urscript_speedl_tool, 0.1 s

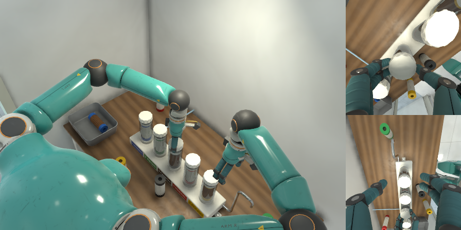R 212 817 517, 0 100 1, -74 1 -67, 69, tips 0 -44 145, 12 43 146, -12 43 146. L 44 920 701, -1 100 1, -15 1 -99, 46, tips 0 31 144, 12 -33 146, -12 -31 146. Base. Camera 1128, 3 73 68, 100 -4 0

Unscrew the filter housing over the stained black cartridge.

speedl(in_tool([0.000, 0.000, 0.000, 0.00, 0.00, 0.00]), a=5) # right
rq_move(114) # right
set_thumb([0.000, 0.000, 0.000]) # right
set_index([0.000, 0.000, 0.000]) # right
set_middle([0.000, 0.000, 0.000]) # right
speedl(in_tool([-0.006, -0.003, -0.001, -0.03, -0.02, -2.18]), a=5) # left
rq_move(191) # left
set_thumb([0.000, 0.000, 0.000]) # left
set_index([0.000, 0.000, 0.000]) # left
set_middle([0.000, 0.000, 0.000]) # left
set_base([0.000, 0.000, 0.00])
